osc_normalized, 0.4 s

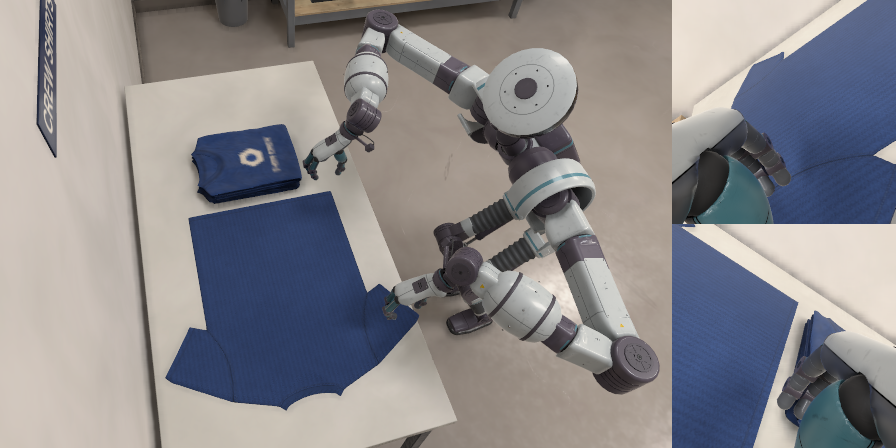R 664 -189 119, -3 -1 -100, 100 -7 -3, 57, tips 22 20 153, 30 97 155, 6 98 154. L 572 342 113, 0 0 -100, -100 1 0, 58, tips 21 -18 153, 30 -96 155, 6 -96 155. Base. Camera 1028 937 1509, -20 -54 -82, -96 27 6

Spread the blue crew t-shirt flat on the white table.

[0.001, 0.136, -0.167, -0.001, -0.032, 0.083, 0.22, 0.000, 0.009, 0.002, 0.000, -0.027, 0.003, 0.000, -0.041, 0.004, -0.129, -0.009, -0.112, 0.000, 0.000, 0.000, 0.22, 0.000, -0.028, 0.000, 0.000, 0.020, 0.000, 0.000, 0.023, 0.000, 0.000, 0.000, 0.000]
